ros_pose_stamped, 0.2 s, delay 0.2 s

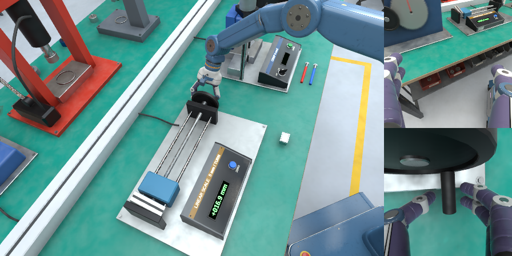R 459 -702 18, 36 15 -92, 70 -70 16, 36, tips 0 -27 145, 12 26 147, -12 26 147. L 623 328 222, 30 -87 -40, -95 -30 -8, 126, tips 0 75 145, 12 -74 147, -12 -74 147. Camera 663 -57 772, -13 -57 -81, -94 34 -9
right_pose: {position: {x: 0.4587, y: -0.7017, z: 0.0182}, orientation: {x: 0.901, y: 0.387, z: 0.198, w: 0.003}}
right_gripper: {position: 0.0356}
right_thumb: {thumb_x: 0.0000, thumb_y: -0.0269, thumb_z: 0.1453}
right_index: {index_x: 0.0115, index_y: 0.0256, index_z: 0.1470}
right_middle: {middle_x: -0.0115, middle_y: 0.0260, middle_z: 0.1468}
left_pose: {position: {x: 0.6233, y: 0.3281, z: 0.2224}, orientation: {x: 0.660, y: -0.514, z: 0.460, w: 0.297}}
left_gripper: {position: 0.1261}
left_thumb: {thumb_x: 0.0000, thumb_y: 0.0751, thumb_z: 0.1455}
left_index: {index_x: 0.0115, index_y: -0.0741, index_z: 0.1465}
left_middle: {middle_x: -0.0115, middle_y: -0.0741, middle_z: 0.1466}

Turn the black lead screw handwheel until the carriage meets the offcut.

right_pose: {position: {x: 0.4592, y: -0.7036, z: 0.0149}, orientation: {x: 0.901, y: 0.386, z: 0.199, w: 0.005}}
right_gripper: {position: 0.0281}
right_thumb: {thumb_x: 0.0000, thumb_y: -0.0209, thumb_z: 0.1453}
right_index: {index_x: 0.0115, index_y: 0.0186, index_z: 0.1470}
right_middle: {middle_x: -0.0115, middle_y: 0.0200, middle_z: 0.1468}
left_pose: {position: {x: 0.6227, y: 0.3284, z: 0.2223}, orientation: {x: 0.660, y: -0.514, z: 0.460, w: 0.297}}
